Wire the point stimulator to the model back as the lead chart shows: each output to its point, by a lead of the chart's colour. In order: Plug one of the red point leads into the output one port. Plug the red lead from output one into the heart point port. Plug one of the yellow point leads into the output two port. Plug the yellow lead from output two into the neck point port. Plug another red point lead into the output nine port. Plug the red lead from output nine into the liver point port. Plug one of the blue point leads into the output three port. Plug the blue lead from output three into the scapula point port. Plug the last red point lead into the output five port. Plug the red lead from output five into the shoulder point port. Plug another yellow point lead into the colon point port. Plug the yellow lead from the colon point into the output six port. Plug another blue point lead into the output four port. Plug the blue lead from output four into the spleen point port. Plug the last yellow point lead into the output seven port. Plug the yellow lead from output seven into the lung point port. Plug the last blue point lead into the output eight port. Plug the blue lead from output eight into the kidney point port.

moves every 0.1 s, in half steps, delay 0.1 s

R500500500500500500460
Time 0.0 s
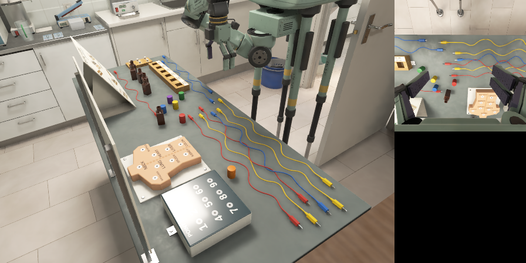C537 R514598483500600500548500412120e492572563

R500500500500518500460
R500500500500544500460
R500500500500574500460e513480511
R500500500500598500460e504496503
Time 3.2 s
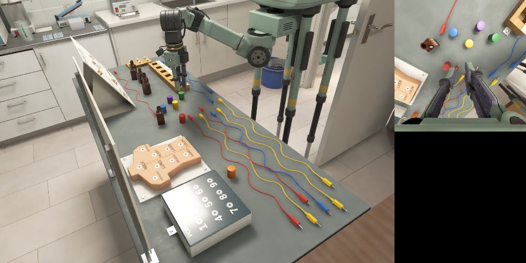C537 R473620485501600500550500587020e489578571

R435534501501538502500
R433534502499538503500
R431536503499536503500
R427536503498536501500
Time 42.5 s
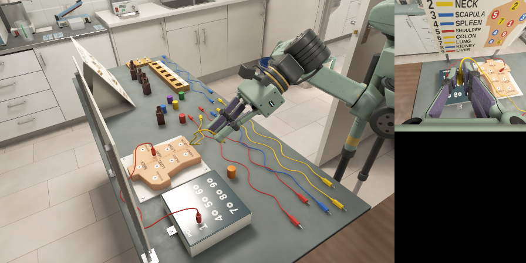C537 R505591364424557471463497593013e572590461

R434574463488466520500
R435582464488466520500
R442590468487466518500
R454596477485470515500
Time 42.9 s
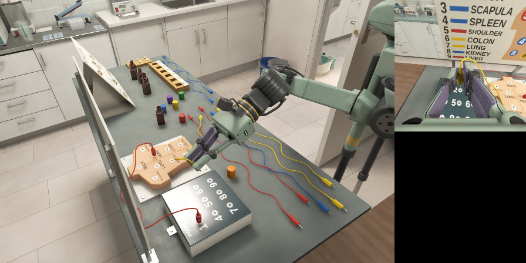C537 R492606357426544449442497582013e569611464

R469600485488476511500
R484590491491482509500
R495570496
R502546499
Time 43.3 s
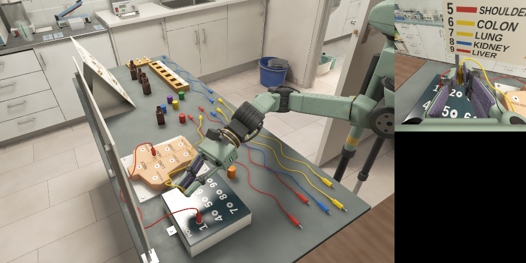C537 R486624354432534435430497572013e571631466

R502524499
R501512497
R499506498
R499504498
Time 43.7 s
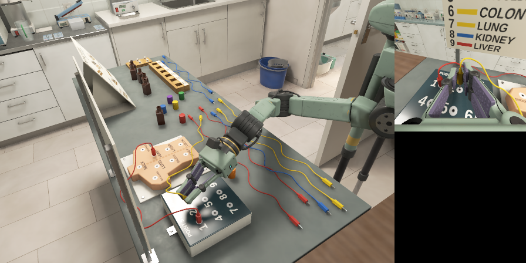C537 R486629354432534435430498572013e573637466

hold
hold
hold
R500506500
R499512498
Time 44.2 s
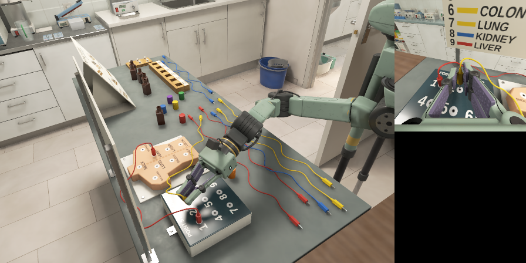C537 R486629354432534435430498572013e573637466

R499516498
R499516498
R501510502
R505504504
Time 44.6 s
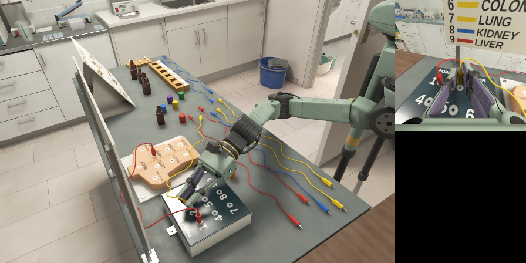C537 R486632353432534435430498572013e573639466

R507504508
R509504509
R509504509
R509504509
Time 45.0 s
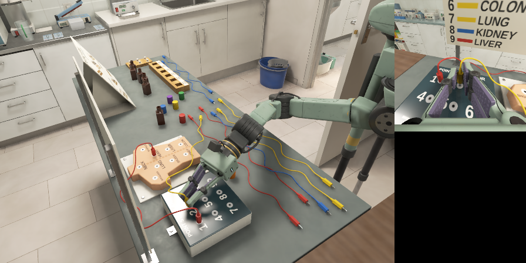C537 R487632355432534435430497572013e574640467

R506506506
R501506502
hold
hold
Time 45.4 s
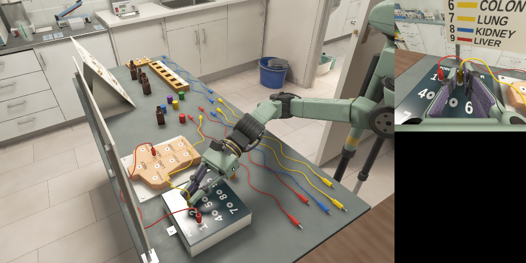C537 R488632356432534435430498572013e575640468

R500508500500500500493
R500512500498500501500
R500518500
R499524498
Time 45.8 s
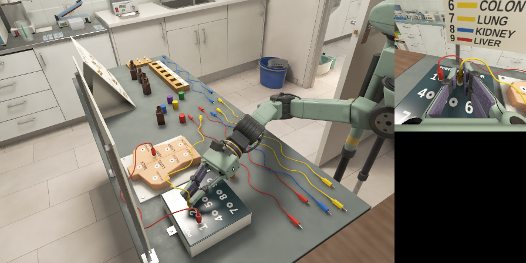C537 R488633356432532435430498572013e576641468

R499524498
R499526498504500495500
R496526497507500492500
R496524497508500489500
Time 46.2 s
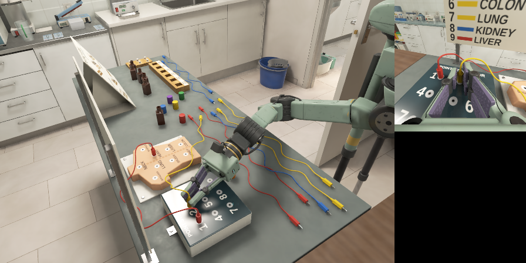C537 R488634356431532435430497572012e576643468

R499510498504500495500
R500504500500500500500
R501502502498500501500
R500502500498500501500
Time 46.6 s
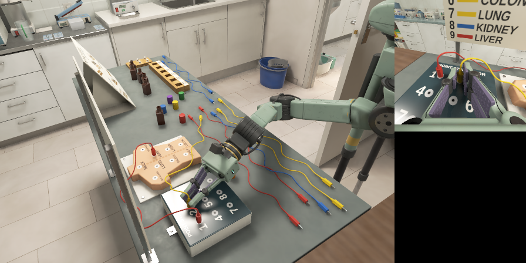C537 R488635356432533435430498572012e576642468

hold
hold
R500502500500500500510
R500502500500500500508
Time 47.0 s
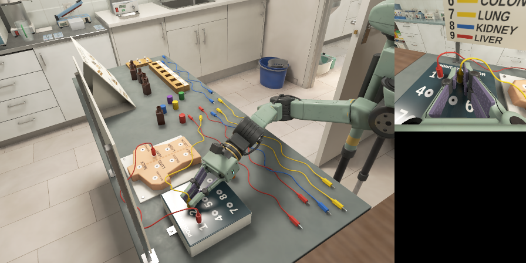C537 R488635356432533435430498572012e576643468

hold
hold
R504498503e503494505
R516492517e514494517
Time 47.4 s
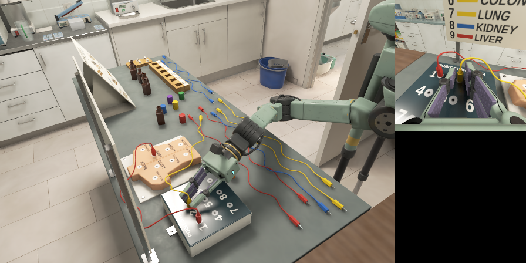C537 R488635356432533435430498572020e576643468

R531482533e527488533
R542468557503498496500
R544456574505496493500
R532446585513490486500
